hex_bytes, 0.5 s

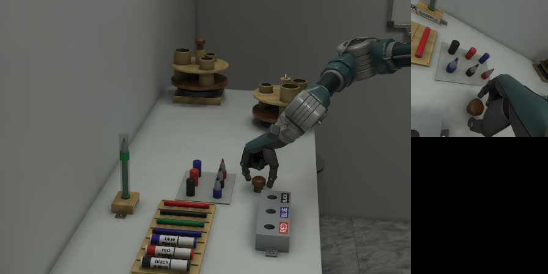R 142 693 1508, 1 100 0, -80 0 61, 29, tips 15 17 124, 15 77 125, 6 44 74, -10 40 66, -21 39 60. Base. Camera 723, 1 36 93, 100 -2 0

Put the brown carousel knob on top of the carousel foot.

800800800800800800D6C8018838018017A2801800800800800800800800800800800800800
